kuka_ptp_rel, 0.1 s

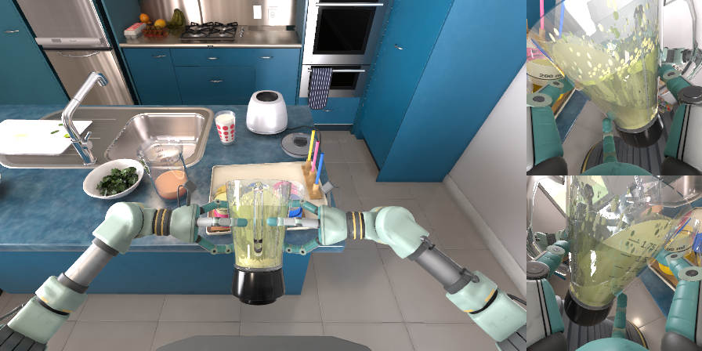R joints 28 40 -41 105 123 -52 99, 464 -40 150, 16 96 -22, 48 -27 -83, 121, tips 0 -75 146, 54 45 145, -43 42 145. L joints 24 35 -30 99 130 -70 100, 465 62 147, 9 -98 -20, -50 -21 84, 120, tips 0 75 146, 49 -47 145, -44 -41 145. Torso joints 504. Base. Head 0 43. Camera 111 0 644, 73 0 -69, 0 -100 0

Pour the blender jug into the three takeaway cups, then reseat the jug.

R: PTP_REL {A1 0.02, A2 0.05, A3 -0.04, A4 0.06, A5 0.00, A6 0.02, A7 0.18}
R: GRIP(105.8)
L: PTP_REL {A1 0.10, A2 -0.02, A3 -0.09, A4 -0.01, A5 -0.02, A6 0.04, A7 0.18}
L: GRIP(104.8)
